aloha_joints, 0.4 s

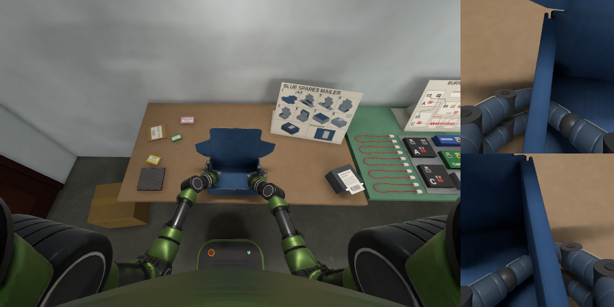R joints -9 -14 86 48 -33 55, 506 -147 846, 69 -17 -70, -13 -99 10, 3, tips 0 -11 142, 12 10 146, -12 10 146. L joints -12 -10 85 47 -39 61, 518 104 849, 65 7 -76, 5 -100 -6, 4, tips 0 13 143, 12 -8 145, -12 -8 145. Torso joints 781. Base. Head 0 60. Camera 98 0 1770, 50 0 -87, 0 -100 0
[-0.212, -0.166, 1.477, 0.815, -0.686, 1.064, 0.03, 0.000, 0.013, 0.143, 0.012, -0.008, 0.145, -0.012, -0.008, 0.145, -0.158, -0.236, 1.498, 0.840, -0.573, 0.968, 0.03, 0.000, -0.011, 0.142, 0.012, 0.010, 0.146, -0.012, 0.010, 0.146, 0.781, 0.000, 0.000, 0.000, -0.001, 1.049]

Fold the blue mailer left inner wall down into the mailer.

[-0.197, -0.129, 1.445, 0.824, -0.723, 1.041, 0.00, 0.000, 0.011, 0.142, 0.012, -0.006, 0.144, -0.012, -0.007, 0.144, -0.165, -0.219, 1.479, 0.819, -0.554, 1.002, 0.00, 0.000, -0.009, 0.141, 0.012, 0.008, 0.145, -0.012, 0.008, 0.145, 0.781, 0.000, 0.000, 0.000, -0.002, 1.049]
